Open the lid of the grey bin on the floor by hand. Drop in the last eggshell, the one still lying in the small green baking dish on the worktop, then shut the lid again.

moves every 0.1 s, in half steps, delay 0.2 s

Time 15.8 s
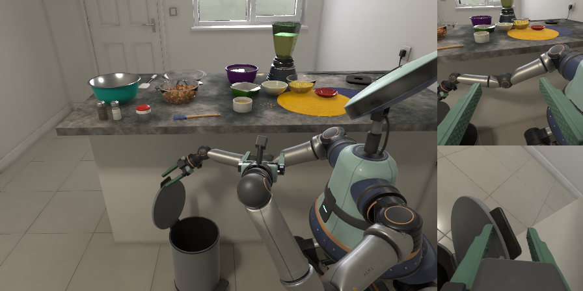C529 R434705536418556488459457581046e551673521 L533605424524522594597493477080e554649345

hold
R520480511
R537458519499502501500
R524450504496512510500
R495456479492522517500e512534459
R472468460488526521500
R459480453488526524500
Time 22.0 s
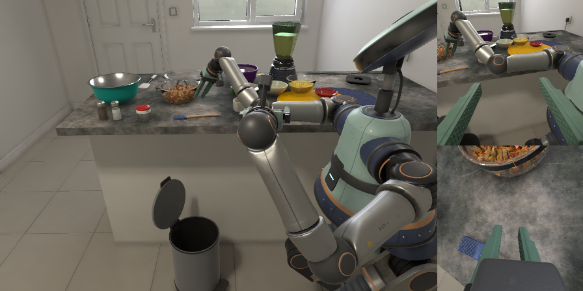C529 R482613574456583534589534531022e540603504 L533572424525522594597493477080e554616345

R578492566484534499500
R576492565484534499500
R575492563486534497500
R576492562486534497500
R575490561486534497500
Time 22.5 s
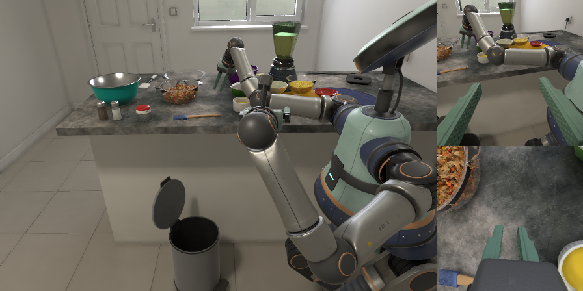C529 R503611592469589533594534497019e541598517 L533572424524522594597493477080e554616345

R573490559486534497500e520466555
R572490558484534499500
R573488556484534499500e530460556
R571488556486534497500e535456553
R563488550489532497500e535464550
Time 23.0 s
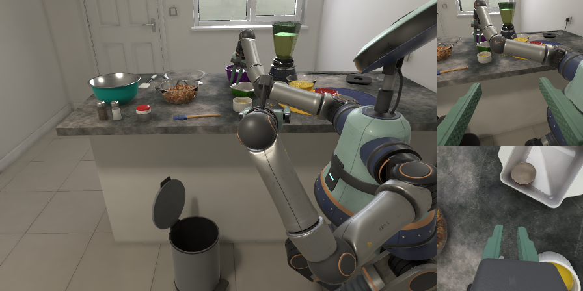C529 R523608608480594528588530463019e547589532 L533571424524522594597493477080e554616345

R553492540490526499500e532478545
R532494525494514500500
hold
hold
hold
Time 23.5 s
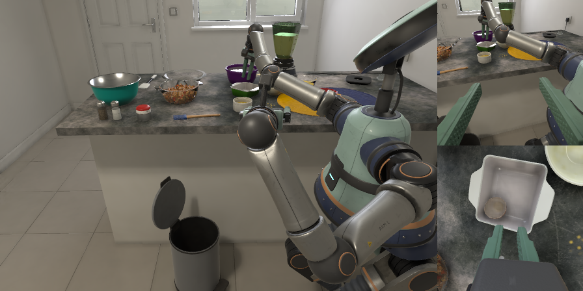C529 R534606617485596524580526445019e554583541 L533571424525522594597493477080e554616345

R496530516496504507500 L500500500
R491560530493508516500
R488572536493508516500
R488566530495506511500
R488556519497504506500
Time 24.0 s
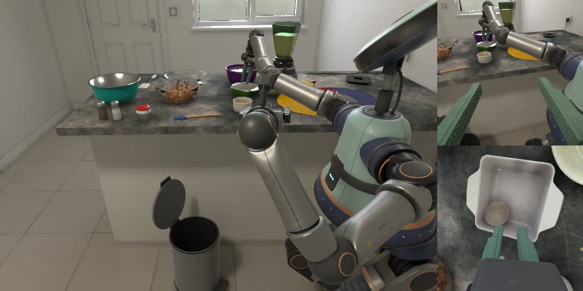C529 R532616621479595521575530441019e555588544 L533572424524522594597493477080e554616345

R490548513500502503500
R490536507
R492526506
R496514504
hold
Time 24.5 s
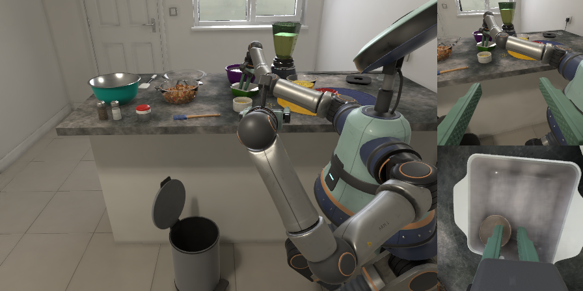C529 R530628625476595520573531439019e555594546 L533572424524522594597493477080e554616345

hold
R500498500500500500497
R500500500500500500496
hold
R500500500500500500497
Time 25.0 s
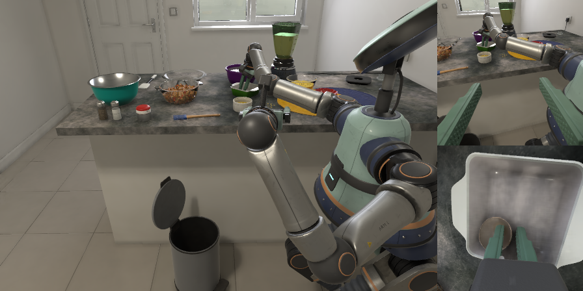C529 R529629625476595520573531439015e555594546 L533572424525522594597493477080e554616345

hold
R500500500500500500497
hold
R500500500500500500497
hold
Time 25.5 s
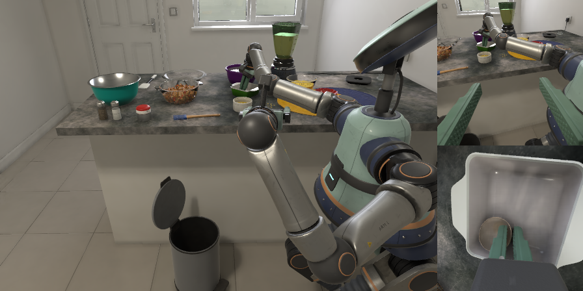C529 R529629625476595520573531439008e555594546 L533572424525522594597493477080e554616345

hold
R501496499
R503482497
R504464496500500500509
R506446494
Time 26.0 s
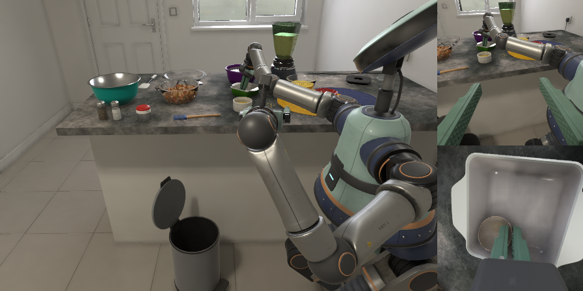C529 R530627625476595520573531439005e555594546 L533572424525522594597493477080e554616345

R508436494
R508440494
R507452496
R503474497
hold
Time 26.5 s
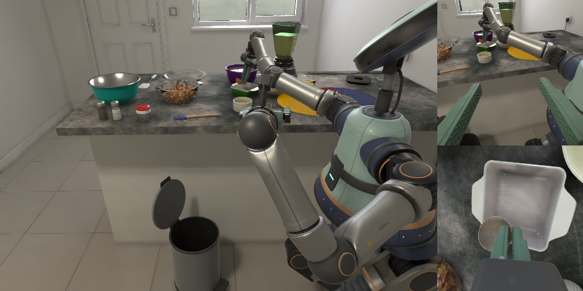C529 R532612623476595520573531439005e558585548 L533572424525522594597493477080e554616345

R500500500
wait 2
Re500508506
Re502522513
Re505530518
Re508532521
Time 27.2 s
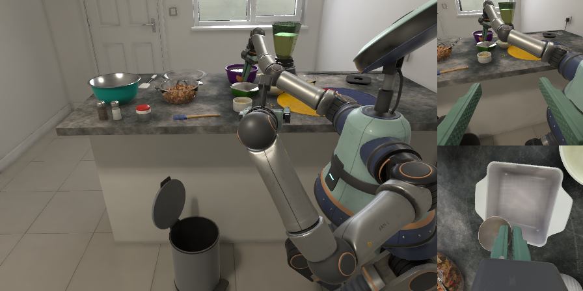C529 R532611623476595520573531439005e559587549 L533572424525522594597493477080e554616345

Re510530524
Re513530524
Re515526522
Re517524522
R499500499e517522519
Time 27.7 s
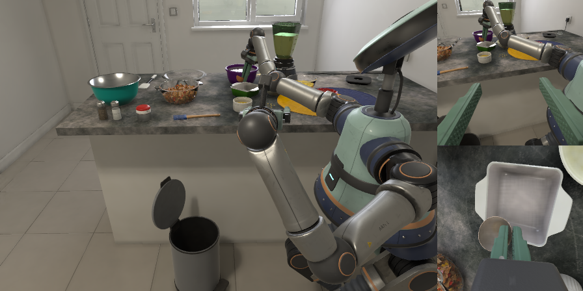C529 R531611623476595521573531439005e561595554 L533572424525522594597493477080e554616345

R480492478507490501500e489522495
R454480453517476502500e454522456
R432480429523468500500e433522425
R426490418523468499500e428522401
R423500413523470499500e432520391
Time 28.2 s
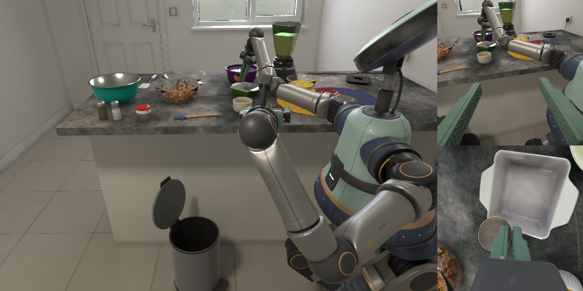C529 R525609617472593526579537451005e555601548 L533572424524522594597493477080e554616345

R422504411521470498500e447520397
R423504410520470497500e464524413
R424504408517468497500
R424504408517468497500
R426506407514468497500
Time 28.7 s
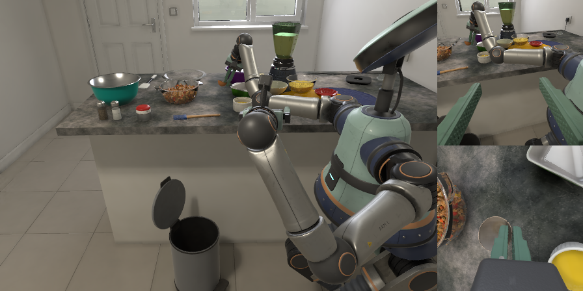C529 R504609593465587535589542483005e542608522 L533572424524522594597493477080e554616345

R426506404510466496500
R427506403508464494500
R430504403506464494500
R430506400503464494500
R430508400503462494500
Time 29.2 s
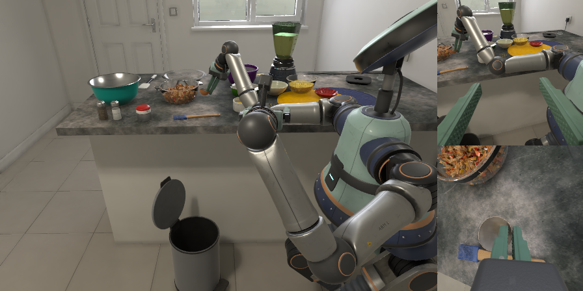C529 R484610567458585533591538517005e540611508 L533572424525522594597493477080e554616345

R433512400503462494500
R433518400503460494500
R433522400500460494500
R433530402501460496500
R434540407504460496500
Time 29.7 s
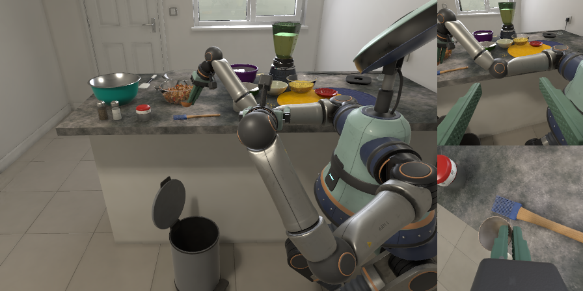C529 R466613540454587519581532549005e540607500 L533572424524522594597493477080e554616345

R439556417507462496500
R442570428511466497500
R448588445518470498500
R457600464524474501500
R464610482527480504500
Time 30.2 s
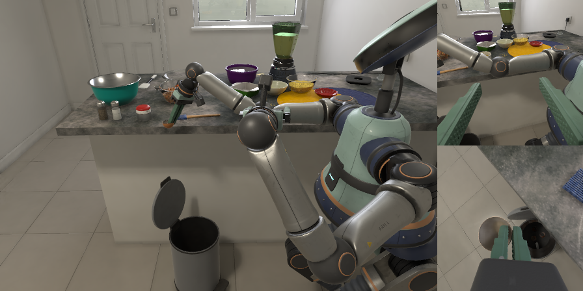C529 R449628517454588510561523576005e540606497 L533572424524522594597493477080e554616345

R470614496528484505500
R478614506530488506500
R483616515531490508500
R489614520531490511500
R495612526529488514500
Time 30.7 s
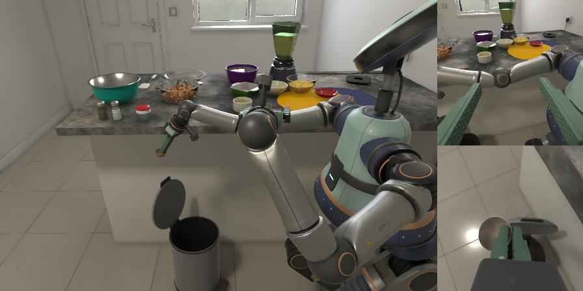C529 R441658514449582525548503588005e542623495 L533572424524522594597493477080e554616345

R501604528529488519500
R506596531526486525500
R513582527520480528500e565602499
R522566524518474528500
R533556515513470521500
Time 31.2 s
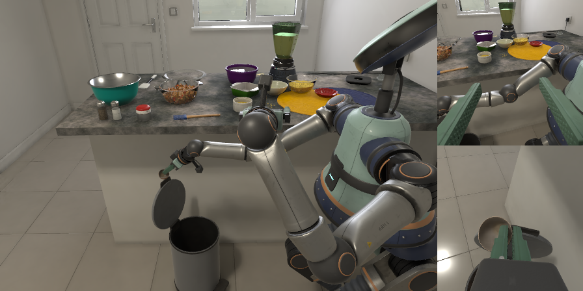C529 R441686521433564537538487592005e554649494 L533572424524522594597493477080e554616345

R545556507512466511500
R550554500510464498500
R551554493507464487500
R548552488504464479500
R546550483502466474500
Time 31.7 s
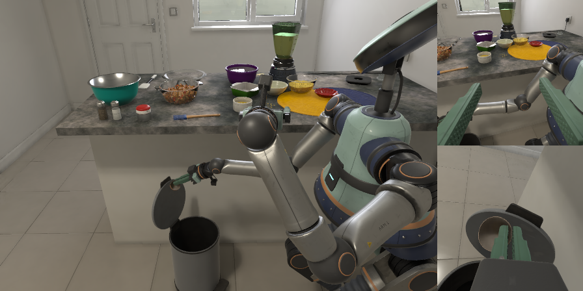C529 R451701523418553521511479597005e573666502 L533572424525522594597493476080e554616345

R545546485501466473500
R545546485499468472500
R542542485499470472500
R541542484499470472500
R538540484498470470500
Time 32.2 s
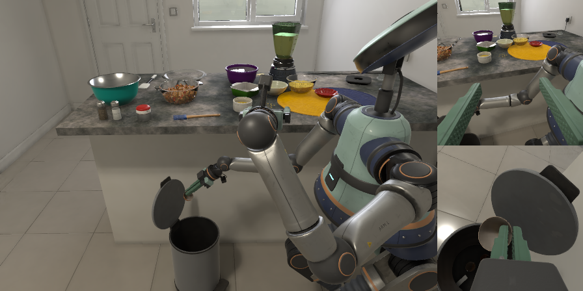C529 R463714519429571499476478595005e577668514 L533572424525522594597493477080e554616345

R538540486498472470500
R539540485495472470500
R536536485495472470500
R525524488497480480500
hold
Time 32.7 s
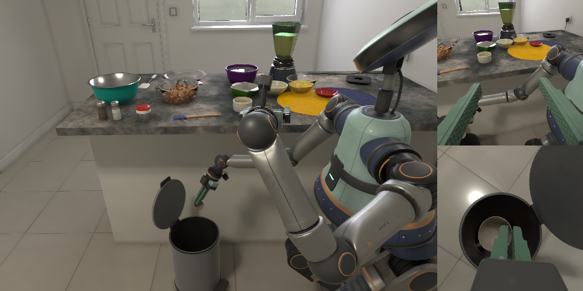C529 R474725515454587481448491585005e571663519 L533572424524522594597493477080e554616345

hold
hold
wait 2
R500506500 L500506500
R501518501e500516503 L500518500e500518500
R500530500e502532504 L500532500e499532501
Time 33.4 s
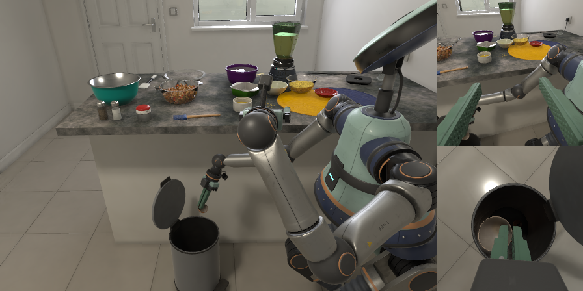C529 R476727514460589478442494581005e570662519 L533572424525522594597493477080e554616345

R500544500e499540501 L500544500e500542500
R500550500e496538499 L500548500e503546497
R500546500e499538499 L500546500e501544499
R500540500e500540500 L500542500e500540500
R499538499e500540500 L500538500e500538500
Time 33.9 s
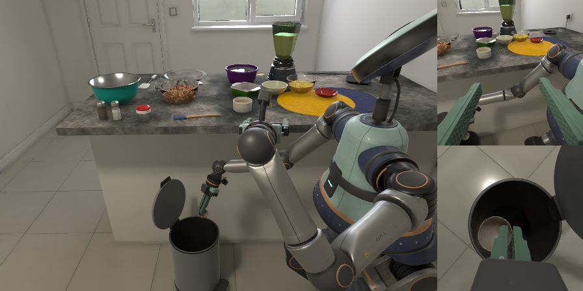C529 R476738514460589478442494581005e570672520 L533582424524522594597493477080e555627345

R500540500e500540500 L500538500e500538500
R500538500e500540500 L500538500e500538500
R500538500e500540500 L500538500e499540501
R500538500e500540500 L500538500e499538501
R500538500e499540501 L500538500e500538500
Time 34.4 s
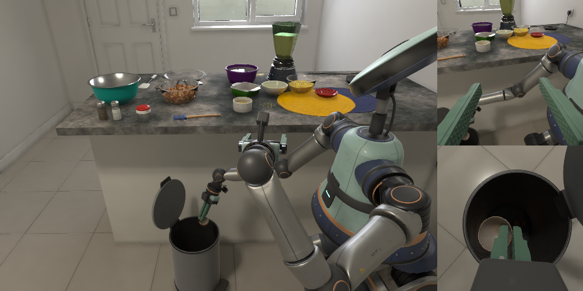C529 R476748514460589478442494581005e570682520 L533593424524522594597493477080e555638345

R500538500e499540501 L500540500e500540500
R500538500e500540500 L500538500e500540500
R500532500e501540501 L500530500e497534503
R500518500e501530501 L500516500e496520502
Re501514501
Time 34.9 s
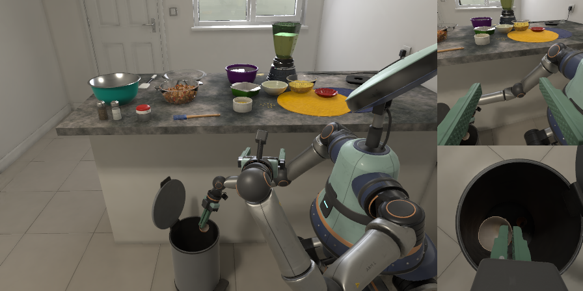C529 R476759514460589478442494581005e570693520 L533603424524522594597493477080e554648345

hold
hold
L500502500
hold
R500500500500500500523
hold
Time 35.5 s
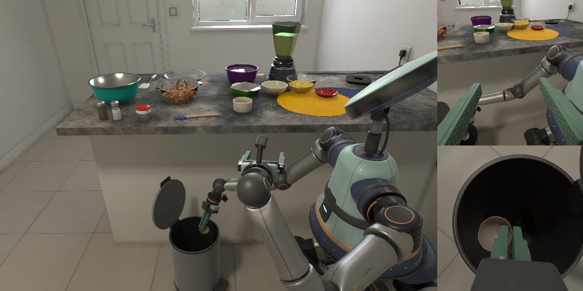C529 R476760514460589478442494581005e570695520 L533604424525522594597493476080e554649345

hold
hold
hold
hold
hold
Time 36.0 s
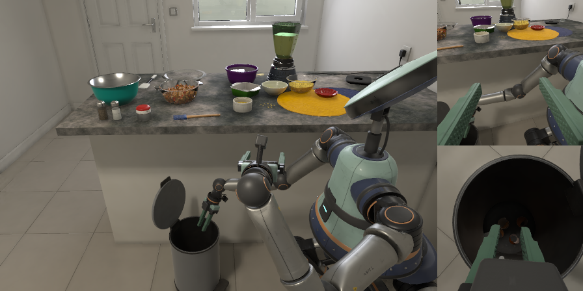C529 R476760514460589478442494581028e570695520 L533604424525522594597493477080e554649345

hold
hold
R487462507502498510507
R476422516505498518515
R468402525505498524500
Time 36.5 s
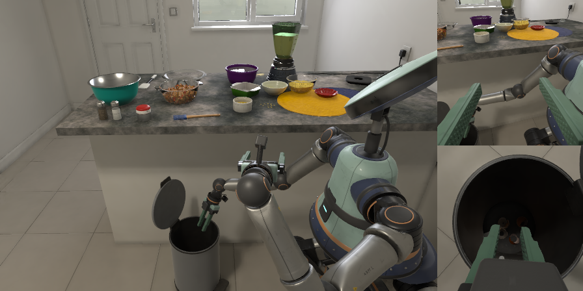C529 R476760514460589478442494581028e571696521 L533605424525522594597493477080e554649345

R464402529505498524512
R460400531505498524500
R457402534505500524507
R453404538503500525500
R449404542503500525500
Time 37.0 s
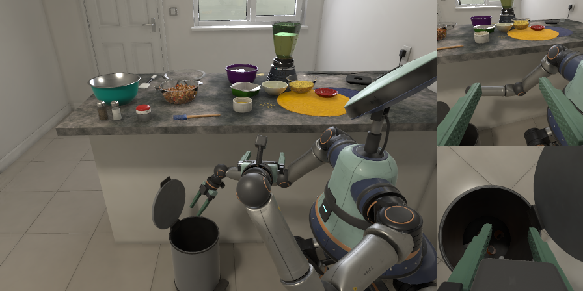C529 R467733522441579481444477580054e572694526 L533605424525522594597493477080e554649345

R446410545503502523500
R444414547503504523500
R443422545505504521500
R440436542506504520500
R441458530505504518500
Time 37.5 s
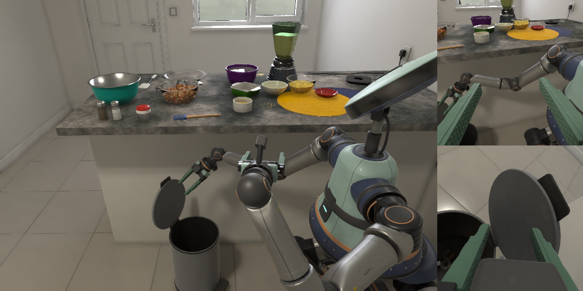C529 R453708533425565485452463579057e565686531 L533605424525522594597493477080e554649345

R445482517503502514500
R456508500
R464524488
R468534481
R471530484
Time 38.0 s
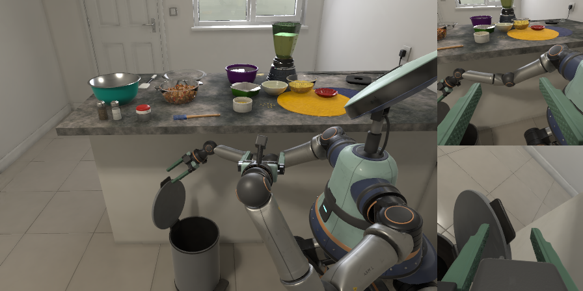C529 R439702538418556488458456579057e556677528 L533605424524522594597493477080e554649345

R483518489
R494506497
hold
hold
R524498490510496501491
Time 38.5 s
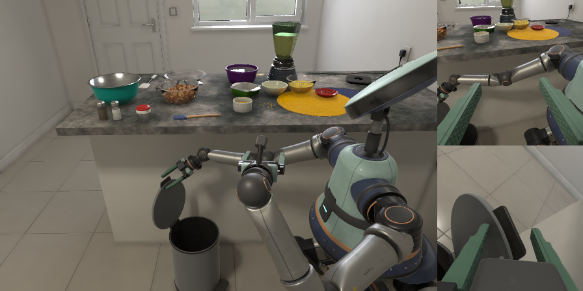C529 R434707536418556488458455579057e552672525 L533605424524522594597493477080e554649345

R550498479517490502500
R567502470521486501500
R577506463524482501500e571572513
R590514456527478501500e578568511
R592524453527478501500
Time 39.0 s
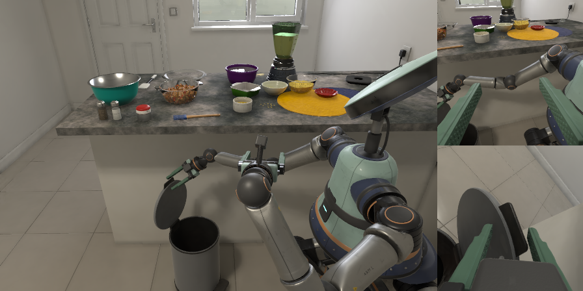C529 R444707531418557489453445569048e565688528 L533605424525522594597493476080e554649345

R589536450527480501500
R585548449524482501500
R581558453523482499503
R577566454520482500500
R570574456520484500500
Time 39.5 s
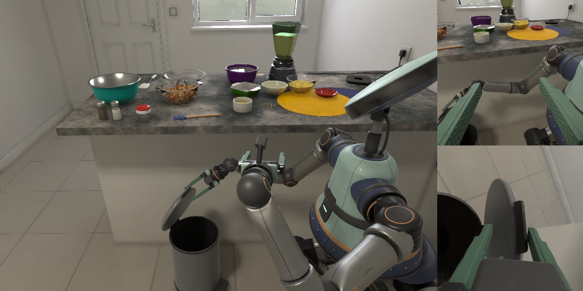C529 R468716518420558489444431545049e587701531 L533605424525522594597493476080e554649345

R561580459520484500500
R553590465518484498500
R545598471518484498500e542512488
R540604475520484500500e534510485
R535598478520482500500e525508488
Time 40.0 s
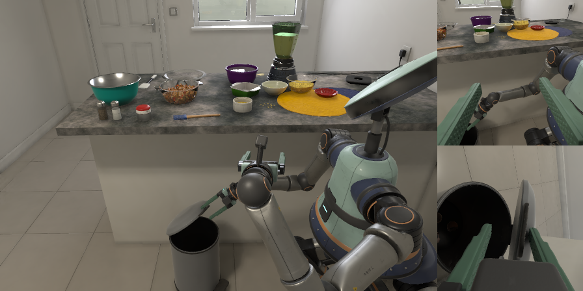C529 R486737507421560488439424523051e604706530 L533604424525522594597493476080e554649345

R532588481520484500500
R528570485517486500500
R522548488513488501500
R513532493510492501500
R506520497506496500500
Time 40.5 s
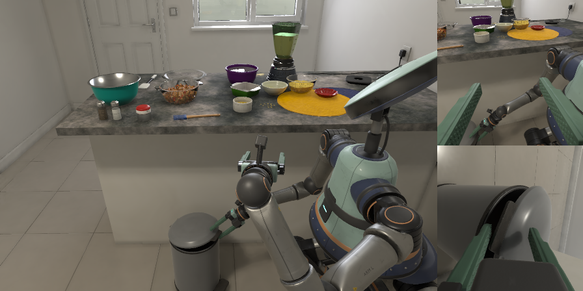C529 R494760502423562488437422500051e609707527 L533605424524522594597493477080e554649345

R501512499503498500500
R500506500503498500500
R500506500
R499506501
R499506501500498500500
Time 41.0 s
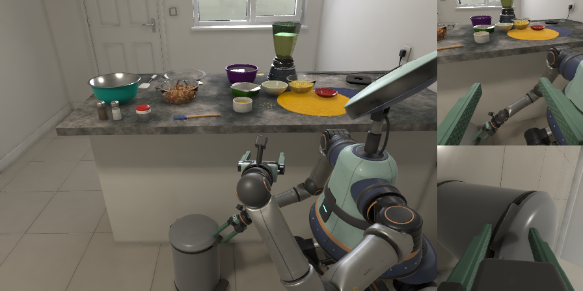C529 R496764501423563488438422494051e608708526 L533605424524522594597493477080e554649345

R499506501503498500500
R499506501503498500500
R499506501
R499506501501498501500
R500506500
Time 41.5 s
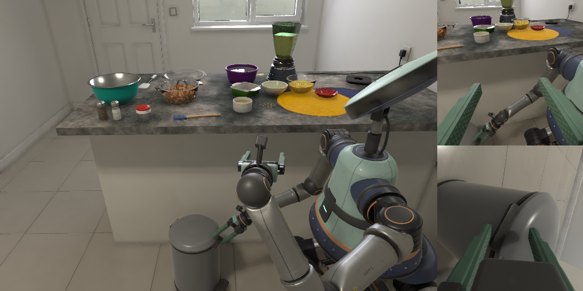C529 R495766501423563488437422493051e608707526 L533605424525522594597493477080e554649345

hold
hold
hold
R527490504
R551476507501500499509
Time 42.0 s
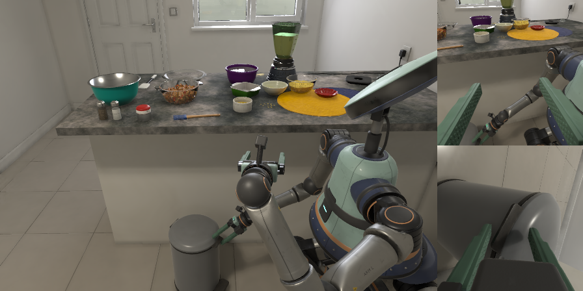C529 R495767501423563487438422492051e607707526 L533605424525522594597493477080e554649345

R550454509
R534436505500500500517
R521422504
R511418503500500500511e517490519
R506428500
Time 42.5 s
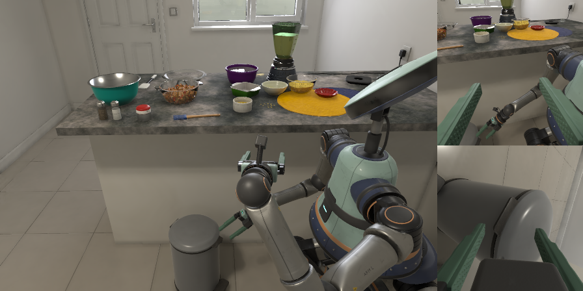C529 R506753502423563488438422491072e619705533 L533605424525522594597493476080e554649345

R504446498
R501470501
R500490500
hold
hold
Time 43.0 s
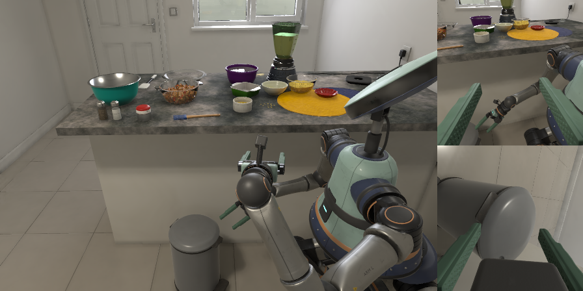C529 R507741503423563488437423491080e620704536 L533605424525522594597493476080e554649345

hold
hold
hold
hold
hold
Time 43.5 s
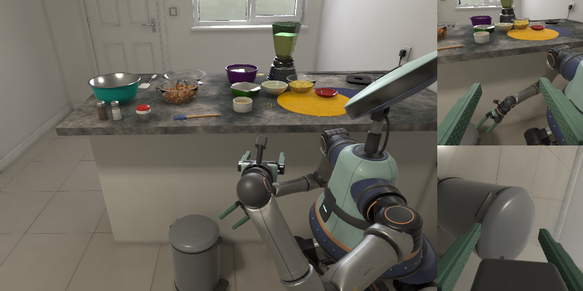C529 R507741503423563488438422491080e620704536 L533605424525522594597493477080e554649345

hold
hold
hold
hold
hold
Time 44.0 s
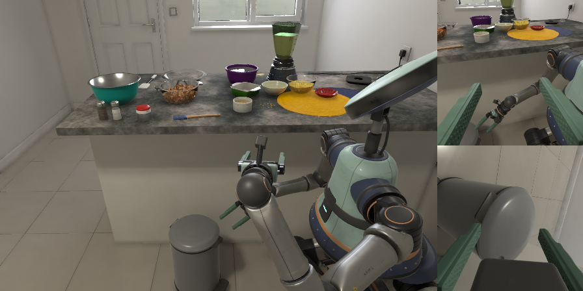C529 R507741503423563488438422491080e620704536 L533605424525522594597493477080e554649345

done
